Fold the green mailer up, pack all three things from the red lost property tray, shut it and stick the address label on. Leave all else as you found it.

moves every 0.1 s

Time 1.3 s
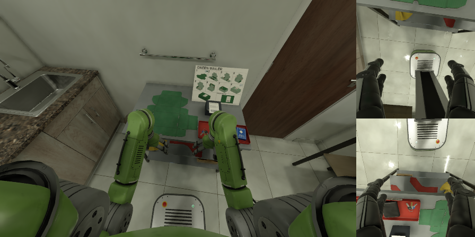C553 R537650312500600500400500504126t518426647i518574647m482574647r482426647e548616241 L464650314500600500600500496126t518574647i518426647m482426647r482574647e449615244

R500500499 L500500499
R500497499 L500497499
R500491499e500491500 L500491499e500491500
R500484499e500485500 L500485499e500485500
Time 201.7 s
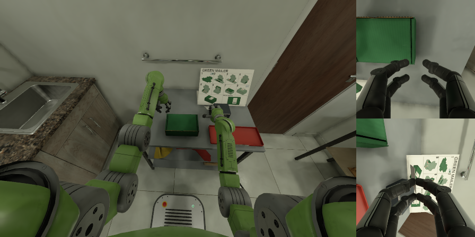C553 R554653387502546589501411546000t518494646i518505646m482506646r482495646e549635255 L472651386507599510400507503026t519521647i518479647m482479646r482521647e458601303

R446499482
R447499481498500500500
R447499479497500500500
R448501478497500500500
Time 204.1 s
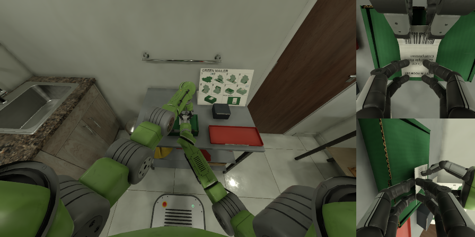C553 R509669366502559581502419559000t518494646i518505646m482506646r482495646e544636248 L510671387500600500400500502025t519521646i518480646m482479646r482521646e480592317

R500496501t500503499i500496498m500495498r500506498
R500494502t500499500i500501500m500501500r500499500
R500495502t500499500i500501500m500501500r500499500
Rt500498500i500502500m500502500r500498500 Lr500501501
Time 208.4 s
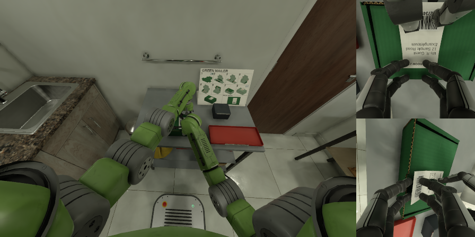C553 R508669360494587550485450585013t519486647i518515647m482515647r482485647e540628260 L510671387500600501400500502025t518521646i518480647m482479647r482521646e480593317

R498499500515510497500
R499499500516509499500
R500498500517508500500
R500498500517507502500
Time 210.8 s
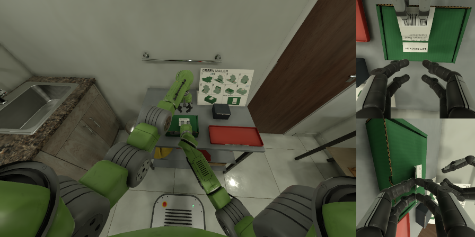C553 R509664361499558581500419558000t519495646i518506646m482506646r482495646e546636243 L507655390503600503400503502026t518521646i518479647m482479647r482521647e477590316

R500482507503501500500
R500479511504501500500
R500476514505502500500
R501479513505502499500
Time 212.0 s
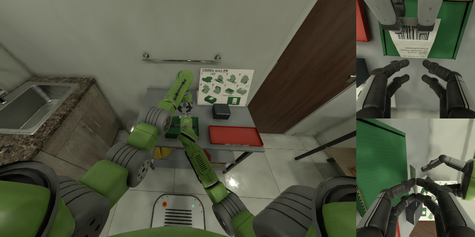C553 R509654368502552585501415552000t519495646i518506646m482506646r482495646e544635248 L507655390503600503400503502026t518521646i518479647m482479647r482521647e477590316

hold
hold
hold
R500503491500501500500 L480494498501501498500
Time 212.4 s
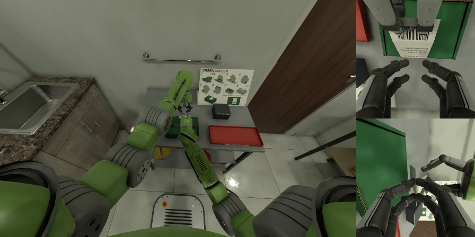C553 R509654368502552585501415552000t519495646i518506646m482506646r482495646e544635248 L507655390503600503400503503026t518521646i518479647m482479647r482521647e477590316

R501507484499502500500 L459490498502502497500
R500513483498502500500 L446490495503502497500
R499516489497502500500 L447491493503502498500
R500520493497501500500 L448494490502501498500
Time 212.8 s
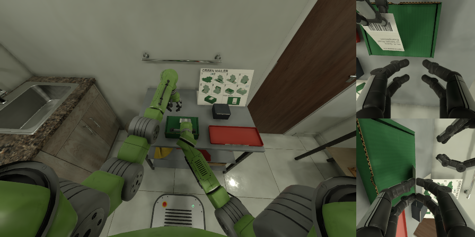C553 R510659363504555584503416555000t519495646i518506646m482506646r482495646e546636244 L487651389507599508400507506026t518521646i518479647m482479647r482521647e466598310

R500521496497500500500 L450496487502501498500
R501522495496500500500 L451498482502500499500
R500520493496500501500 L452498477503500499500
R500513494 L453498473503500499500
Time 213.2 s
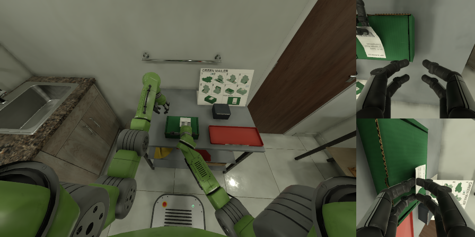C553 R510668360504559581503419559000t519495646i518506646m482506646r482495646e546637243 L468650381510599512401510506026t518521646i518479647m482479647r482521647e456605300

L457499472502500499500
L473499481
L489500492
hold
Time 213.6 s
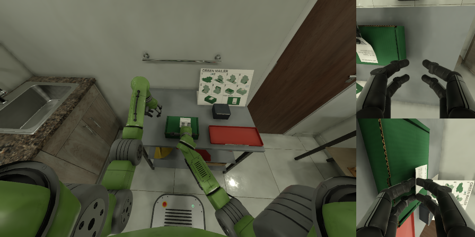C553 R510669361504559581503419559000t519495646i518506646m482506646r482495646e547637244 L459650376511598513401510506026t518521646i518479647m482479647r482521647e451609293

hold
hold
hold
hold
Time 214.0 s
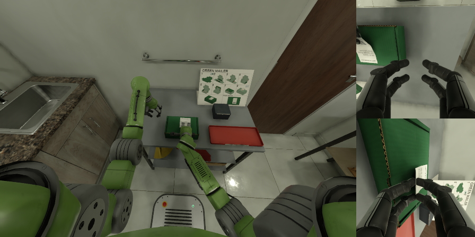C553 R510669360504559581503419559000t519495646i518506646m482506646r482495646e547637243 L458650375511599513401510506026t518521646i518479647m482479647r482521647e450609292

R501498498
hold
hold
hold
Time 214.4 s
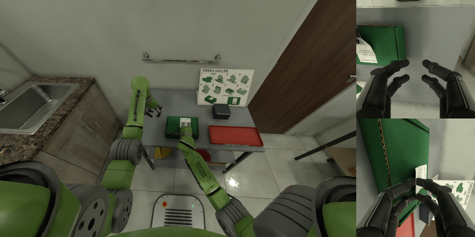C553 R510668360504559581503419559000t519495646i518506646m482506646r482495646e547637243 L458650375511599513401510506026t518521646i518479647m482479647r482521647e451609293

R500497501t500506497i500491496m500491496r500509496
R501495503t500500501i500499500m500499500r500501500
R501495503t500499500i500501500m500501500r500499500
Rt500498500i500502500m500502500r500498500
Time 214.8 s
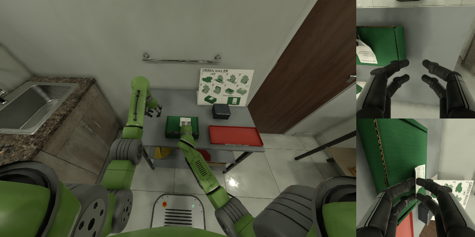C553 R510667361504559581503419559000t519494646i518508646m482508646r482494646e546637244 L458650375511599513401510506026t518521646i518479647m482479647r482521647e450609293

Rt500498499i500502499m500502499r500498499
R500500499498500500500t500497500i500503500m500503500r500497500
R500501499490501500500t500493500i500505500m500505500r500492500 Le500504502
R500502501481501501500t500492501i500505501m500505501r500491501
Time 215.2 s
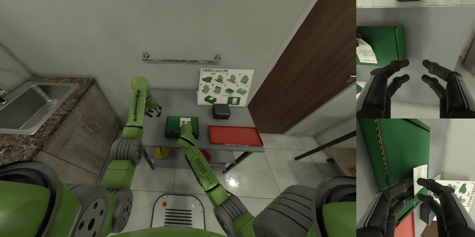C553 R510668361504566575504425566007t519488646i518511646m482511646r482488646e545636246 L458650375511599513401510506026t518521646i518479647m482479647r482521647e450609293

R500502502476500502500t500493500r500492500
R500502502475500502500t500495500r500495500
R500502501474500501500m500501500r500497500
R500502502474500501500i500498499m500498499r500499500
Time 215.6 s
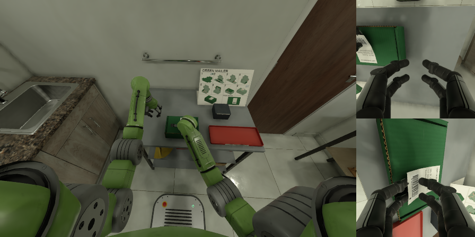C553 R510670361503588548505452588016t519482646i518514647m482514647r482482646e540630260 L458650375511599513401510506026t518521646i518479647m482479647r482521647e450610293

R500502502474500502500t500507498i500490496m500490496r500509497
R500502501475500502500t500513496i500483493m500483493r500517494
R500501501475500502500i500485493m500485493r500517493
R501502501476500502500t500508497m500489495
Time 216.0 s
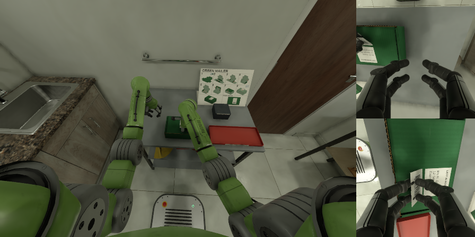C553 R510670362500599515506485599000t519490644i518507644m482506643r482490644e535619278 L458650375511599513401510506026t518521646i518479647m482479647r482521647e450610293

R501504499483500501500t500503499i500492497m500493497r500508497
Rt500501500i500496499m500496499r500504499
R501506496t500499500i500499500m500499500r500501500
Rt500498500i500501501m500501501r500499500
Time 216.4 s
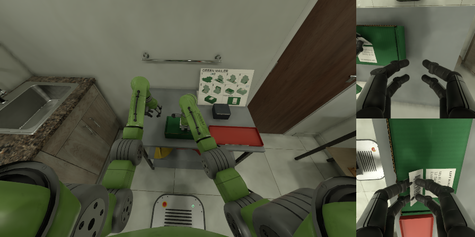C553 R510670362500600505506495600003t519487645i518507643m482506643r482488645e534614285 L458650375511599513401510506026t518521646i518479647m482479647r482521647e451610292

R501505496t500499500i500502501m500502501r500499500
R501502494498500500500t500496500i500507502m500507502r500496500
R500500491496500500500t500489501i500515503m500515503r500489501
R500500489494500500500t500485501i500520502m500520502r500484501
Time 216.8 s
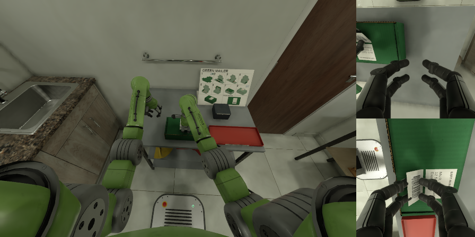C553 R510671359500600502505498600021t519479646i518517646m482517646r482482645e534614285 L458650375511599513401510506026t518521646i518479647m482479647r482521647e450610292

R500501489493500500500t500487501i500516501m500517501r500485501
R500501492494500501500t500490500r500488501
R500501496496500501500i500504500r500491501
R501502499497500500500t500496500
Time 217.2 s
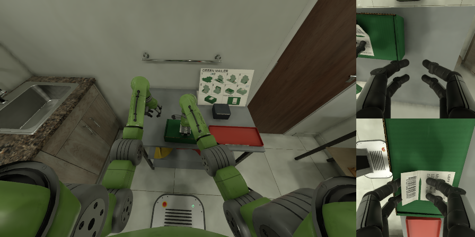C553 R510671357499600494505506600045t519468646i518529646m482529646r482468647e534612286 L458650375511599513401510506026t518521646i518479647m482479647r482521647e451610292

R501502499497500500500t500499500i500499500m500499500r500499500
Rt500506499i500493499m500493499r500510498
Rt500512498i500486497m500486497r500518496
Rt500516497i500481495m500481495r500523494
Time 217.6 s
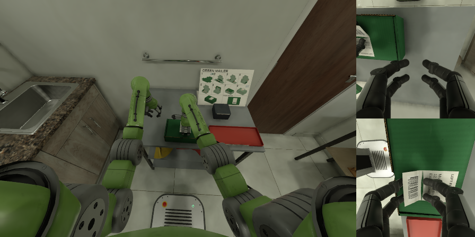C553 R510672357500600492505508600028t519475645i518520644m482520644r482478644e533611288 L458650375511599513401510506026t518521646i518479647m482479647r482521647e451610293

Rt500508498i500489497m500489497r500512497
R500499500t500505500i500494500m500494500r500506500
Rt500501502i500500502m500500502r500501502
Rt500501500i500500501m500501500r500501500
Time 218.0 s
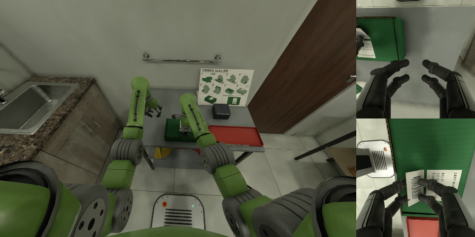C553 R510672357499600492505508600015t519481645i518512644m482513644r482484645e533611288 L458650375511599513401510506026t518521646i518479647m482479647r482521647e450610293

Rt500500499i500500499m500501499r500501499
Rt500499499i500501499m500501499r500499499
Rt500498499i500503499m500502499r500498499
Rt500497500i500504500m500503500r500498500
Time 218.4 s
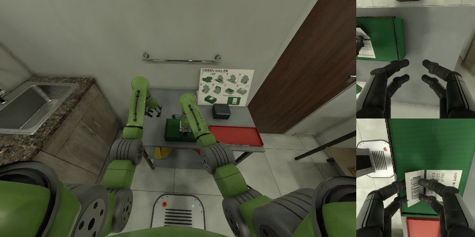C553 R510672357499600492505508600018t519480644i518514642m482514642r482483643e533611288 L458650375511599513401510506026t518521646i518479647m482479647r482521647e450610292

Rt500497500i500504500m500504500r500497500
Rt500491501i500511502m500511502r500490501
Rt500488502i500513503m500512503r500486502
Rt500487502i500511503m500511503r500486503
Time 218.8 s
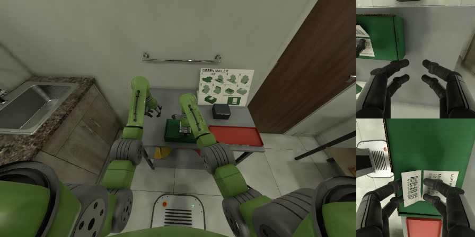C553 R510672357499600492505508600038t519470645i518524644m482524644r482473645e533611288 L458650375511599513401510506026t518521646i518479647m482479647r482521647e451610292

Rt500490502i500507502m500507502r500488503
Rt500493502i500507502m500507502r500491502
Rt500501501i500507502m500507502
Rt500506500i500508502m500508502r500499500
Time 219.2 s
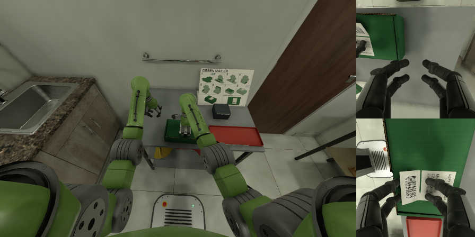C553 R510672357499600492505508600048t519464647i518528646m482528646r482463647e533611288 L458650375511599513401510506026t518521646i518479647m482479647r482521647e451610293

Rt500506499i500507502m500507502r500505499
Rt500509498i500491499m500491499r500515497
Rt500517495i500476492m500476492r500528492
Rt500518495i500474491m500474491r500526492
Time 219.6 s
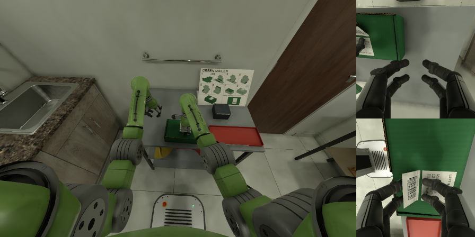C553 R510672357499600492505508600019t519479644i518514642m482514642r482484642e533611288 L458650375511599513401510506026t518521646i518479647m482479647r482521647e451610293

Rt500508498i500490497m500490497r500512497
Rt500487504i500521506m500521506r500481506
Rm500526507r500476507
Rm500519505r500475506
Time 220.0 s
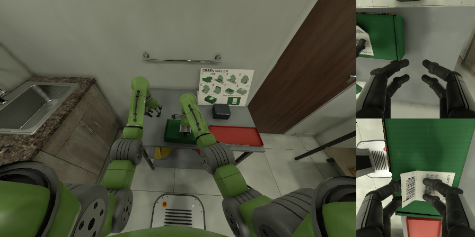C553 R510672357499600492505508600037t519471646i518524645m482525645r482475646e533611288 L458650375511599513401510506026t518521646i518479647m482479647r482521647e451610293

Ri500510502m500510502r500482502
Ri500506501m500507501r500492500
R501502500499500500500t500499500i500506501m500507501r500502499
R501503500496500500500m500507501r500506499
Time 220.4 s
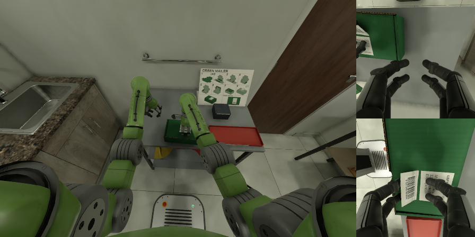C553 R510671358499600492505508600043t519469647i518529646m482529646r482465647e533611289 L458650375511599513401510506026t518521646i518479647m482479647r482521647e451610293

R501503501493500500500i500506502m500507502
R501503501489500501500i500506502m500507502r500503500
R501502502486500501500i500507502m500508502
R501502503484500501500i500508502
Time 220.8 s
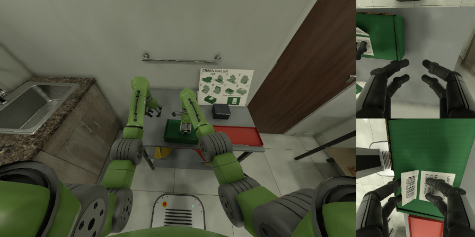C553 R510671359499597477505523597043t519469647i518528646m482529646r482469647e532605297 L458650376511599513401510506026t518521646i518479647m482479647r482521647e450610293

R501502503484500501500m500509502
R501502502484500501500i500510502m500510502
R501501501486500501500m500511503
Ri500512502m500512503e498502518
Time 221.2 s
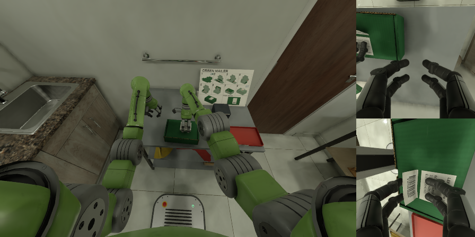C553 R510669360498591458505542591043t519469647i518528646m482528646r482469647e530593312 L458650375511599513401510506026t518521646i518479647m482479647r482521647e451610293

Rm500513503
Ri500512502e500514499
Ri500513502m500514502e500512500
Rm500514502e500513500
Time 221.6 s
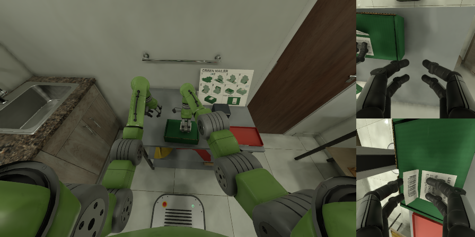C553 R510669360498591459505541591044t519469647i518529646m482529647r482469647e530593313 L458650375511599513401510506026t518521646i518479647m482479647r482521647e450610293

Ri500512501
R501504497t500496500i500517501m500519501r500496500
R501503495t500491500i500524500m500526500r500491500
R501502493t500486500i500532499m500534498r500486500
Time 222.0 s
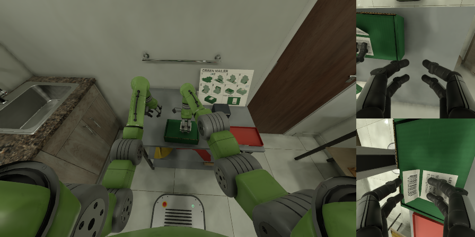C553 R510669359498591459505541591056t519463647i518535646m482534647r482463647e530593313 L458650375511599513401510506026t518521646i518479647m482479647r482521647e451610293

R501501491500500500500i500533498m500535497
R501502491500500500500i500530497m500532496
Ri500525497m500527496
Ri500521497m500522497
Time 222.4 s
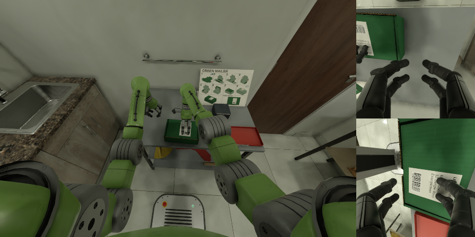C553 R510667358498592461505539592081t519454647i518551646m482552645r482455647e530594310 L459650376511599513401510506026t518521646i518479647m482479647r482521647e451610294

Ri500517498m500518498
Ri500515498m500516499
Ri500514499m500514499
Ri500513499m500513499
Ri500511500m500512500
Ri500510500m500511500
R502506497498500500500i500509500m500511500
R502504498500501500500i500509500m500510500
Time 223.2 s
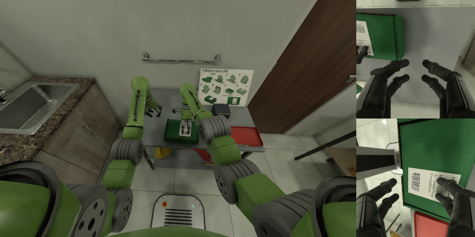C553 R510667358498592462505538592081t519454647i518551646m482551646r482455647e530594309 L459650376511599513401510506026t518521646i518479647m482479647r482521647e451610294

R502501499501501500500i500508500m500509500
R502499500502501500500i500506500m500508500
R502499501506501499500i500503500m500505500
R501502502515502498500i500500501m500502500
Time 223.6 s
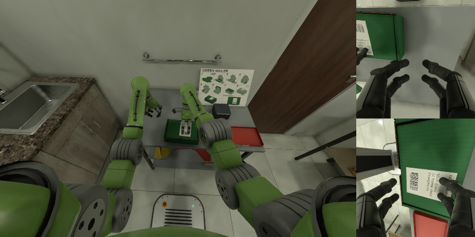C553 R510667358498594467506533594086t519454647i518557646m482557647r482454647e531596304 L458650375511599513401510506026t518521646i518479647m482479647r482521647e451609292

R501505503522504498500i500492500m500495500
R501506503525504498500i500490500m500490500
R501506503522503498500m500490500
R500508502513502498500i500496500
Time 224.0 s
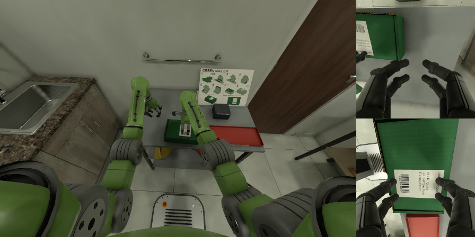C553 R510669361500600498511502599078t519454647i518548647m482549646r482454647e533609288 L458650375511599513401510506026t518521646i518479647m482479647r482521647e450610293

R500509501
R500510501
R501508499
R501506497
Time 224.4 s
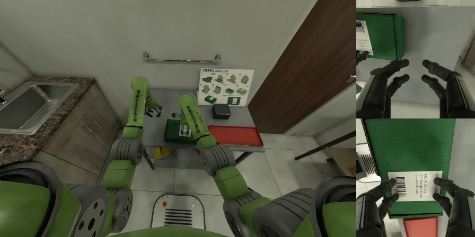C553 R510672362500600503513497599075t519454647i518545646m482545646r482454647e533611286 L458650375511599513401510506026t518521646i518479647m482479647r482521647e451610293

R501504497500500500500
R502501497503500500500
R502498500505500500500r500498500
R503498507
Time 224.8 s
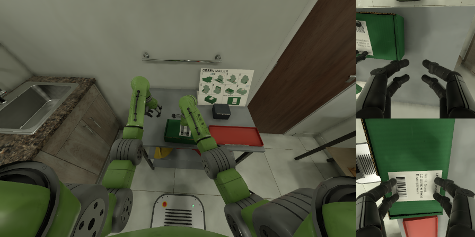C553 R510672362501600507513493599076t519454647i518546647m482546646r482454646e534612284 L459650375511599513401510506026t518521646i518479647m482479647r482521647e451610293

R503499513502499500500r500499501
R503500517
R502501514501500500500r500502501
R501503508
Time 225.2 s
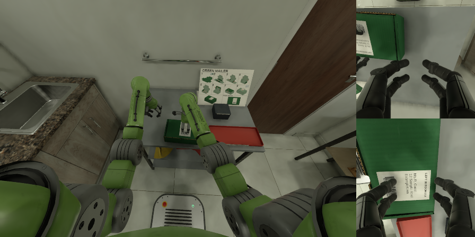C553 R511671368501600508512492599076t519454647i518546647m482546646r482449647e533611289 L458650375511599513401510506026t518521646i518479647m482479647r482521647e451610293

R501504502r500506500
Rr500509500
R500504499r500511501
R500504499r500511501
Rt500502500i500496500m500496500r500508501
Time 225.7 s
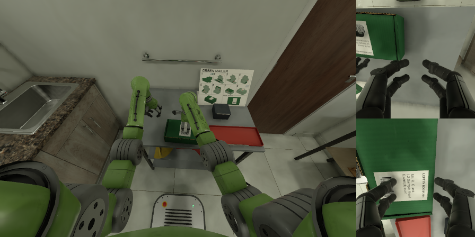C553 R511671369501600507512492599076t519454647i518546647m482546646r482449646e533610291 L458650375511599513401510506026t518521646i518479647m482479647r482521647e451610293

Rt500506500i500490500m500489500r500512501
Rt500511499i500484499m500484499r500519500
R501502499t500507499i500491499m500491499r500517500
R501497499t500498500i500505500m500506500r500507501
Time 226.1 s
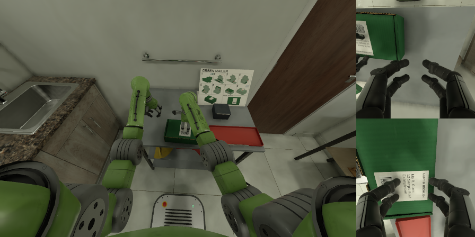C553 R511671369501600507512493599054t519463646i518533646m482533646r482459646e533610291 L459650375511599513401510506026t518521646i518479647m482479647r482521647e451610293

R501492498t500491501i500513501m500513501r500496501
R500488498r500492501
Rr500495500
hold
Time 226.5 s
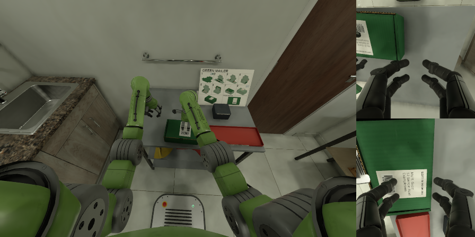C553 R511668368501600508512492599075t519455647i518545647m482545647r482455647e533610289 L458650375511599513401510506026t518521646i518479647m482479647r482521647e450610292

hold
hold
R501497500
R504493498500499500500
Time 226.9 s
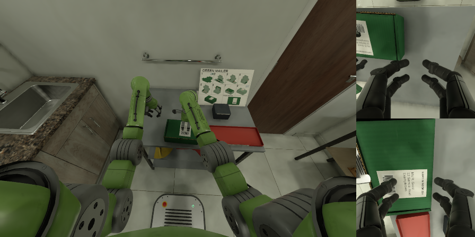C553 R511668368501600508512492599075t519454647i518546647m482546647r482454647e533609289 L458650375511599513401510506026t518521646i518479647m482479647r482521647e451610292

R517481488502496500500
R532470477503493500500
R544467472504491499500
R550471473504491499500
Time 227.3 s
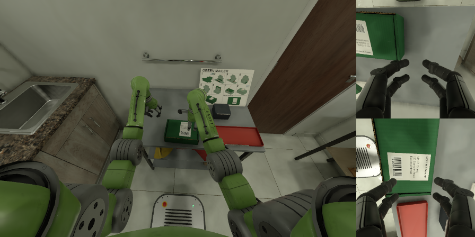C553 R522658362500599513504487599076t519454647i518546647m482546647r482454647e539610279 L459650375511599513401510506026t518521646i518479647m482479647r482521647e451610292

R554478477504491500500
R556482480503492500500
R559487483503492499500
R557490485503493499500
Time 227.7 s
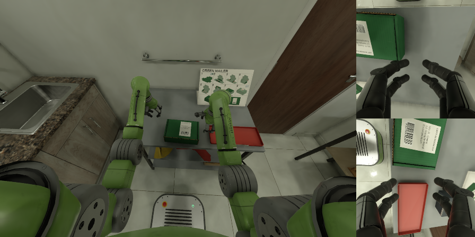C553 R544650354498598519492481598076t519454647i518546647m482546647r482454647e547612269 L458650375511599513401510506026t518521646i518479647m482479647r482521647e450610293

R538495490
R515498495
hold
hold
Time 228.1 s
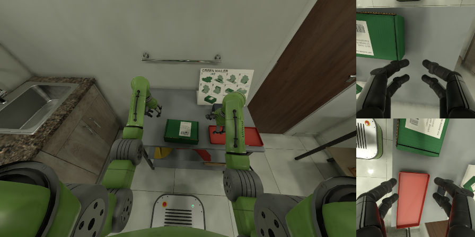C553 R553649352497598520488479597076t519454647i518546647m482546647r482454647e550612266 L458650375511599513401510506026t518521646i518479647m482479647r482521647e450610293

R500500499500500500500
hold
hold
hold
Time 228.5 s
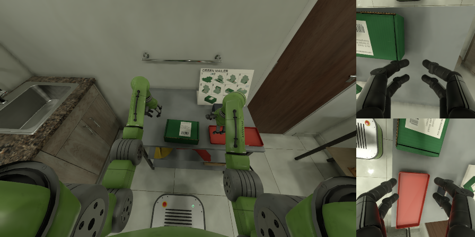C553 R554649352497598520488479597076t519454647i518546647m482546647r482454647e550612266 L458650375511599513401510506026t518521646i518479647m482479647r482521647e450610293

hold
R499499499
hold
hold
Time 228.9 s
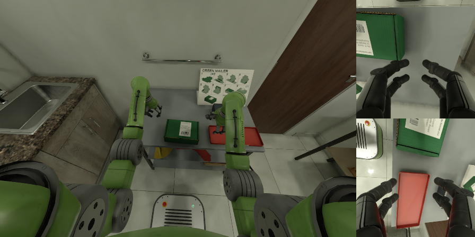C553 R554649352497598520488479597076t519454647i518546647m482546647r482454647e550612266 L458650375511599513401510506026t518521646i518479647m482479647r482521647e450610293

hold
hold
hold
hold
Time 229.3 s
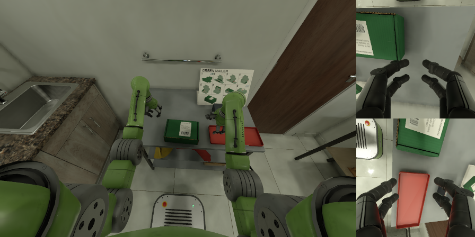C553 R554649352497598520488479597076t519454647i518546647m482546647r482454647e550612266 L458650375511599513401510506026t518521646i518479647m482479647r482521647e450610293

hold
hold
hold
hold
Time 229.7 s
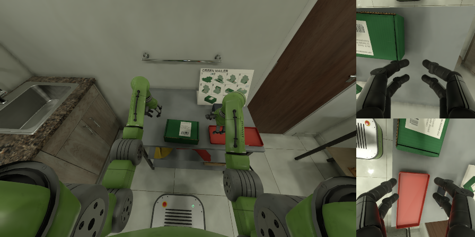C553 R554649352497598520488479597076t519454647i518546647m482546647r482454647e550612266 L458650375511599513401510506026t518521646i518479647m482479647r482521647e450610293

done
